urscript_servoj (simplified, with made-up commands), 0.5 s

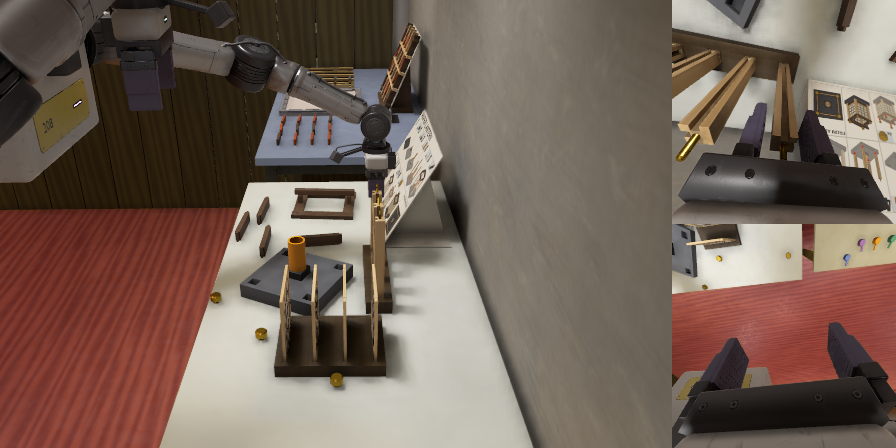R joints 110 57 -74 134 121 -105 77, 319 -227 642, 0 0 -100, 9 -100 0, 94. L joints 72 37 -103 42 97 -63 6, 636 436 210, 0 1 -100, -1 100 1, 40. Torso joints 525. Base. Camera 576 -1031 854, -3 89 -45, 100 2 -2
right: servoj([1.9136, 0.9934, -1.2958, 2.3386, 2.1130, -1.8272, 1.3494])
right: rq_move(0)
left: servoj([1.2514, 0.6377, -1.7943, 0.7390, 1.6977, -1.0989, 0.1090])
left: rq_move(147)
set_torso([0.525])
set_base([0.000, 0.000, 0.0000])

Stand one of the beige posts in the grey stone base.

left: rq_move(229)
